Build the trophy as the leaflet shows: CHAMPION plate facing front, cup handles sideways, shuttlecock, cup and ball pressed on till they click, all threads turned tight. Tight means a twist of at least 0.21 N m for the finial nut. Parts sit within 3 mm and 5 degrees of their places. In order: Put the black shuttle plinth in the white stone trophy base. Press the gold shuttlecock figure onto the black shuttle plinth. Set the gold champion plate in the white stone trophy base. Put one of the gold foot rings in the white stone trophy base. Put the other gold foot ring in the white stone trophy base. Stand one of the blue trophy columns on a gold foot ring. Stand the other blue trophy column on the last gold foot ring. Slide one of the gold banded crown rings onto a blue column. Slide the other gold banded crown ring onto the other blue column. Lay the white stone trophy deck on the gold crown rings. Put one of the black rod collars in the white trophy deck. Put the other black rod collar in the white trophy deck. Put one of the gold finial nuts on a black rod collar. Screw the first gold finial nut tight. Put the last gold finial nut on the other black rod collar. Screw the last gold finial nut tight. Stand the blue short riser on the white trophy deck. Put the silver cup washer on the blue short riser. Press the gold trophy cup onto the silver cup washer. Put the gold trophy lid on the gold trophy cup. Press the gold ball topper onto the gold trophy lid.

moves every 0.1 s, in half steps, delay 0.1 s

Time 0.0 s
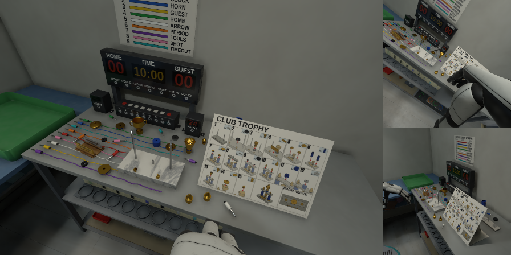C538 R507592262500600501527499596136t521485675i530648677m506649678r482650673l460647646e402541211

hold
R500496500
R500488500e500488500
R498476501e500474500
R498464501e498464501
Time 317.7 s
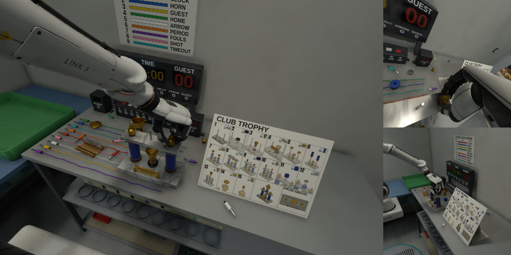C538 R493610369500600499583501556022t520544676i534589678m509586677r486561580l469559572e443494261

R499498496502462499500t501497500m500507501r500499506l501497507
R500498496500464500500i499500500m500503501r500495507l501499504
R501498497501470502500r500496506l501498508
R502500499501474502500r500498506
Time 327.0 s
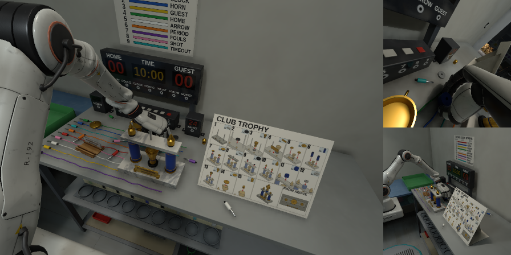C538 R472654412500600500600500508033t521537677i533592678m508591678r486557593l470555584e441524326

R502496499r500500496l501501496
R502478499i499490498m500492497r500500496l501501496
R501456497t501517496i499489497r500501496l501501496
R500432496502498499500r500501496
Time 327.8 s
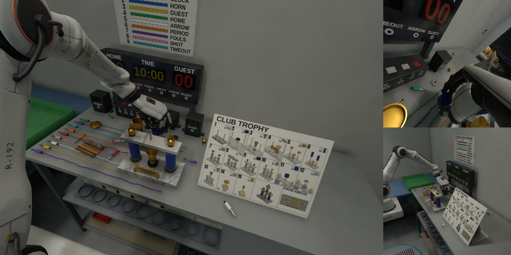C538 R472632412500600500599500513030t521539676i535591678m509591678r486559583l470558575e441514316

R501390480500488500500t502525493r500501497
R502396473498488501500r499502498
R504398466498488501500m500490496l500501499
R506402455498488501500
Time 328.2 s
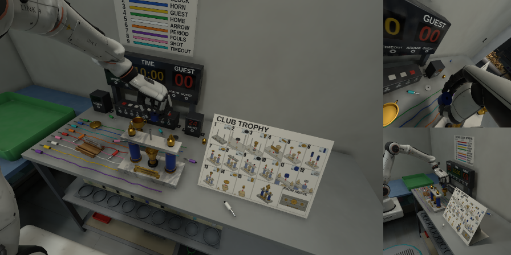C538 R472609407499600500597501523030t521540676i533592678m508590677r486560580l469559573e442505301

R505404442498488501500
R505418427498488501500
R505436416498490501500
R507458411498490501500
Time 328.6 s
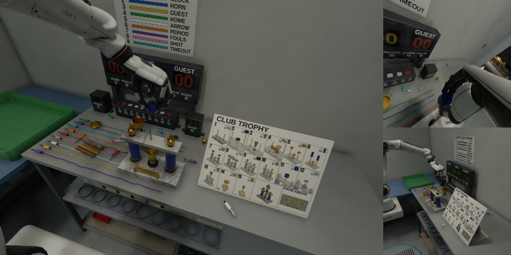C538 R473590393499600500595501532030t521540676i533592678m508590677r485561579l469560572e442497282

R508480413498490501500
R505506427498492501500
R503526449497494499500
R503538475496496500500
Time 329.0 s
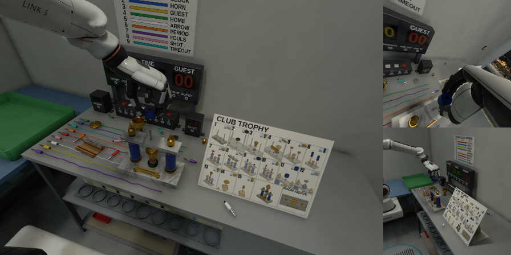C538 R474587376499600500592501538030t521540676i533592678m508590677r485561579l469560572e442494261

R501538493
R502526499
hold
hold
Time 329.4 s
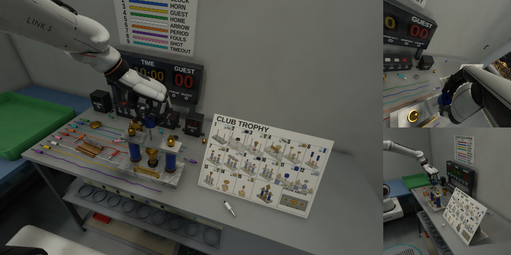C538 R474594375499600498592502540030t521540676i533592678m508590677r485561579l469560572e442494261

hold
R499508498504500500500
R497518497506498500500
R499518496
R499514498
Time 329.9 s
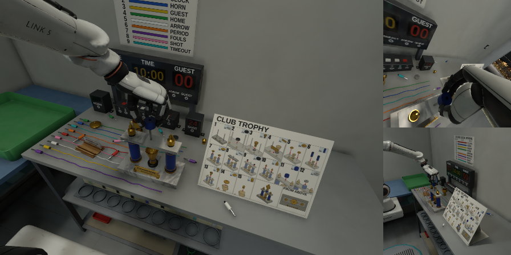C538 R473596375499600500592500540030t521540676i533592678m508590677r485561579l469560572e442494260

R500512500
R500510500
R501510497
R501510497
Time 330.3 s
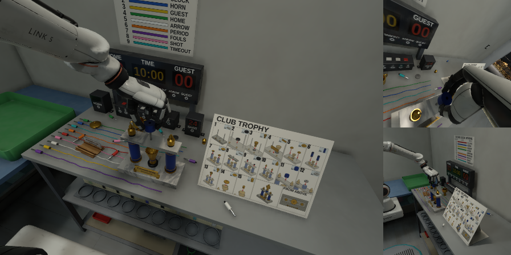C538 R473599375499600501592500540030t521540676i533592678m508590677r485561579l469560572e442494261

R501506497
hold
hold
R502508499
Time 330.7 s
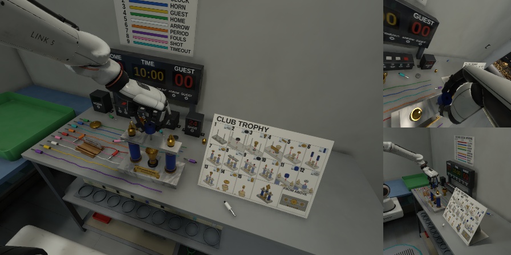C538 R473601375499600501592500540030t521540676i533592678m508590677r485561579l469560572e442494262

R502518499
R499528498
R499530498
R502530499503500501500
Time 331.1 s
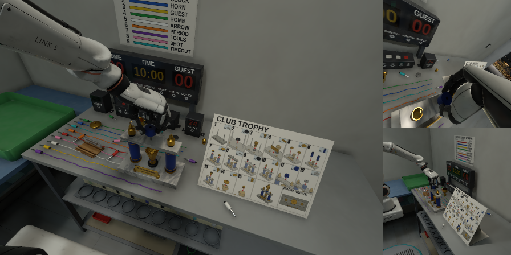C538 R473605375499600500592500540030t521540676i533592678m508590677r485561579l469560572e442494264

R501530497
R501526497
R500516500
R501506497
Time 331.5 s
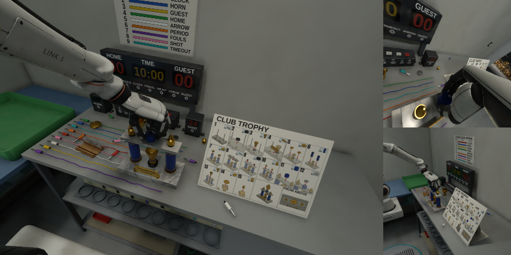C538 R473611375499600501592501540030t521540676i533592678m508590677r485561579l469560572e443495267

R501502497
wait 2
Rt501513497i499493498m500495498
R501500497t500499500i500499500m500499500
Ri500501500m500501500
R501498497t500499500i500502500m500502500
Rt500499500i500502500m500502500
